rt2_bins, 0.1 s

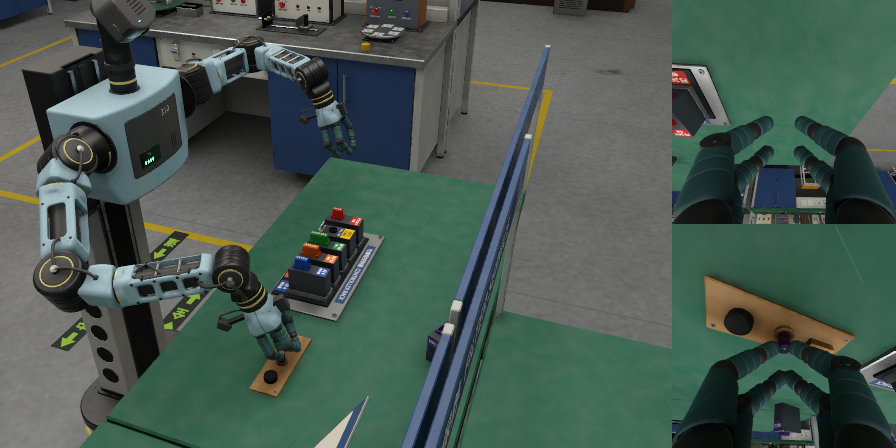R 579 -292 43, 38 17 -91, -43 91 -1, 8, tips 19 -12 130, 19 12 130, -19 6 130, -19 -4 130. L 454 361 162, 41 2 -91, -5 100 0, 21, tips 19 19 131, 19 -19 131, -19 -19 131, -19 19 131. Base. Camera 1017 -1133 939, -31 78 -54, 93 36 -1

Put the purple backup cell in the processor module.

0 128 128 130 128 128 128 255 128 128 128 128 128 128 128 128 128 128 128 128 128 128 128 128 128 128 207 128 128 128 128 128 128 128 128 128 128 128 128 128 128 128
